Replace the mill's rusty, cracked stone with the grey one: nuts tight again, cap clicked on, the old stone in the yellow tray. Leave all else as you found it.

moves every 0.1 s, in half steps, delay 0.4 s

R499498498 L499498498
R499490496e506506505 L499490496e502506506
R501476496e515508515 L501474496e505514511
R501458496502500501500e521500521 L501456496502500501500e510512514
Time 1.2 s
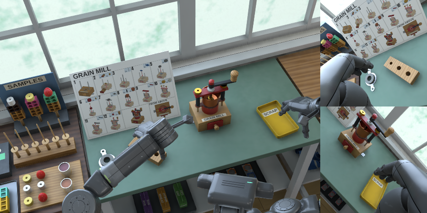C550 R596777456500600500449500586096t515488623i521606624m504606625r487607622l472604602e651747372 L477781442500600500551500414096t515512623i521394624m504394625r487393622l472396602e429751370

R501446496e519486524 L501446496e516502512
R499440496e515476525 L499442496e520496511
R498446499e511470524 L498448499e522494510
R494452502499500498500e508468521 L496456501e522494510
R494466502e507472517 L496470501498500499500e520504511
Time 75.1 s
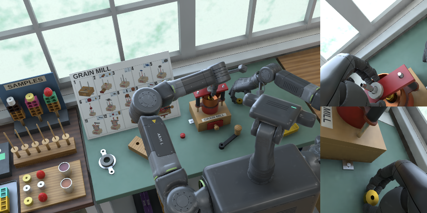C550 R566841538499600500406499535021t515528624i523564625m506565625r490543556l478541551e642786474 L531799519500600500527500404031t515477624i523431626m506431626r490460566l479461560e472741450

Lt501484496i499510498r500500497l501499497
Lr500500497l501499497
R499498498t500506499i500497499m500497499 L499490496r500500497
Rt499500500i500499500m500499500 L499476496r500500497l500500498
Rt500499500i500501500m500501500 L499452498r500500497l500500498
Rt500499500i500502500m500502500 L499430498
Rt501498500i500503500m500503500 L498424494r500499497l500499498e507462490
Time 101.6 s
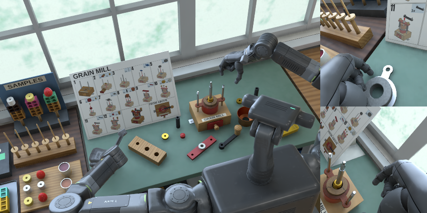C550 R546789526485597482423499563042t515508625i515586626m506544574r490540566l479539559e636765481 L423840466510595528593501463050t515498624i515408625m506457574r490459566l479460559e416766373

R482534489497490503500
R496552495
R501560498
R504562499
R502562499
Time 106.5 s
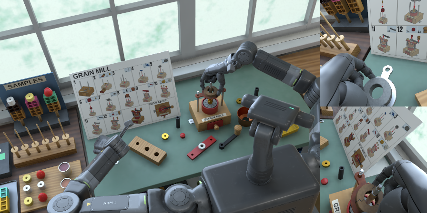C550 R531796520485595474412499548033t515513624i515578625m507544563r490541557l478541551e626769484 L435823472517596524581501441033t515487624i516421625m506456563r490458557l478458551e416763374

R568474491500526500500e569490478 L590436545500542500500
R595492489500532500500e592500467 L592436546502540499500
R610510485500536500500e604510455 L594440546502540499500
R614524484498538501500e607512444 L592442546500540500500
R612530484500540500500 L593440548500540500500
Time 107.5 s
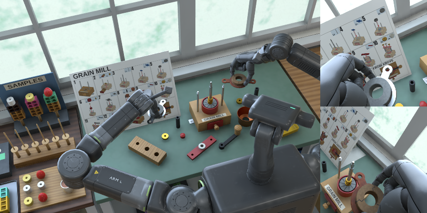C550 R563784516476595483439499579034t515513624i515578625m506545563r490543556l478542551e658764468 L482792495529596506521500402033t515487624i516421625m506455562r490458556l478458551e424750408

R587572485499538498500 L597460549502540499500e567490581
R580578487499538498500 L597464549502540499500e575494580
R569584488500540500500 L597472549500540500500e583502578
R555592488500540500500 L590486545502536499500e580508568
R539598491500538500500 L575506537501530498500e571520557
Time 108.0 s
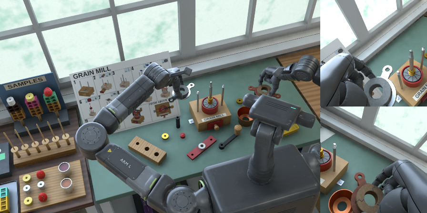C550 R589800513471595492471499596034t515513624i515578625m506545563r490543556l478542551e676766447 L507780507529596495485500401033t515487624i516421625m506455562r490458556l478458551e438745428

R522590491499532498500t500518498 L549524525501524498500e552526541
R509568495500520500500 L525532514502518499500e530524525
R501540498500510500500 L507528504502510499500
R499514498
L499502496
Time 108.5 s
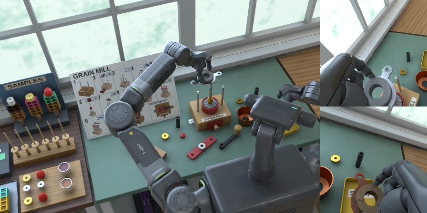C550 R604824511470595501504500600034t515513624i515578625m506545563r490543556l478542551e680767439 L530777518527595486455500411033t515487624i516421625m506455562r490458556l478458551e456748444

L499496496
hold
hold
hold
R497496497 L495496497
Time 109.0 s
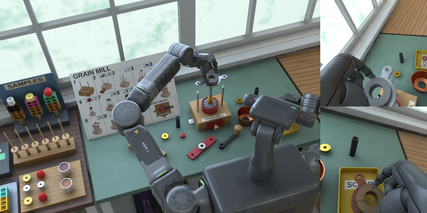C550 R604831511470595503511500599034t514513625i515578625m506545563r490543556l478542551e679768439 L532782519526595485449501414033t515487624i516421625m506455562r490458556l478458551e458750446

R495496497 L493496496
hold
hold
hold
R498510499500502500500 L501512498501500502500
R496522499 L502528499
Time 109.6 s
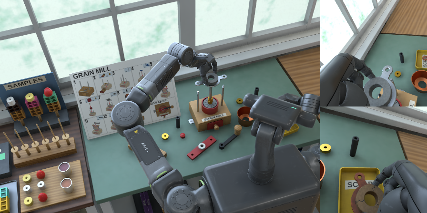C550 R604831511470595503511500599034t514513625i515578625m506545563r490543556l478542551e679769440 L531782519526595485449501414033t515487624i516421625m506455562r490458556l478458551e457750445

R494530500499502498500 L501542498501502502500
R494528502499502498500 L499546498
R496522499 L499540496
R498514499 L499528496
L499516496
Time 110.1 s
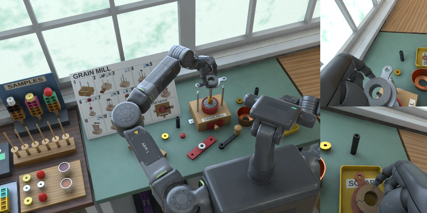C550 R603836511470595503512500599034t514513625i515578625m506545563r490543556l478542551e678770441 L532787519525596485449500414033t515487624i516421625m506455562r490458556l478458551e457753446

L497512497
L499508498
L499502498
hold
Rt502518497
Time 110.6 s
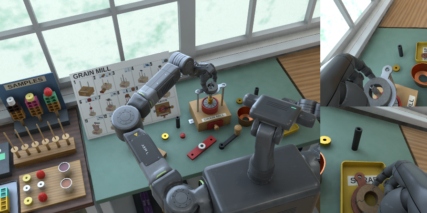C550 R603839511471595503512500599034t514513625i515578625m506545563r490543556l478542551e678772443 L532795519525596485449500414033t515486624i515421625m506455562r490458556l478458551e456757446

hold
Rt501509499i501491499 L497508497
Rt499500500i500499500 L497526497e501506502
Rt500499500i500501500 L499548498
Rt500499500i500502500 L499560498
Rt500499500i500502500 L499564496
Rt500498500i500503500 L497562497
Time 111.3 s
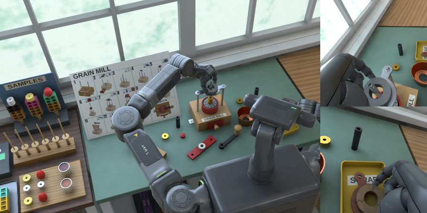C550 R603839511471596503513500599035t514512624i515578625m506545563r490543556l478542551e678772443 L532798519525596485449500414033t515486624i515421625m506455562r490458556l478458551e456758446

R499490498t500493500i500508500m500499504r500499504l501498502 L497550497
R499476496t501494500m500499506l501498503 L499532498
R498454499t501497500m500500506r500498507l500498505 L499516498
R498436499500496500500m500500506l500499504
R491424513499488498500m500500506r500501503
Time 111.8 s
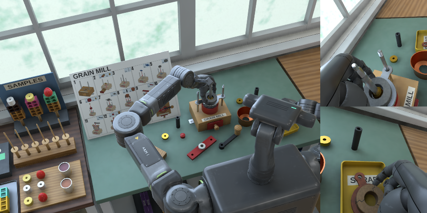C550 R603839511471596503513501599041t514508624i515583625m506545563r490543557l478541552e678772443 L531814519525596485448500414033t515486624i515421625m506455562r490458556l478458551e456766446

R480422531501480496500r500500502l501500502
R466428554500474494500r500500502
R456440571500470494500l500500502e460504564
R448452586500468494500l500500502e449504575 Lt502482498i501518497
R446470593502466493500r500499501e438506580
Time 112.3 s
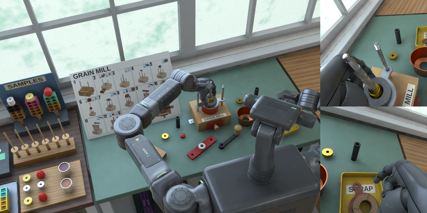C550 R601824514472596501505500600046t515505624i515588625m506544573r490542563l479539557e678769443 L532816519525596486449501414033t515487624i516421625m506455562r490458556l478458551e456768446

R448490586503468495500
R455510575503474495500
R469526553503480497500
R482536530503484497500
R493532510503488497500
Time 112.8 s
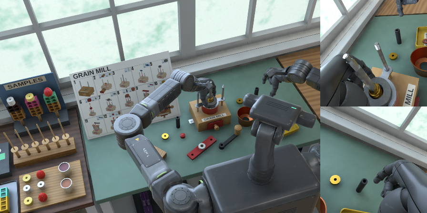C550 R589815535477597494477501597046t515505624i515588625m506544574r490540566l479539560e665770461 L532816520525596486448501414033t516487624i515422625m506455562r490458556l478458551e456768446

R496516501
R499502498
hold
hold
hold
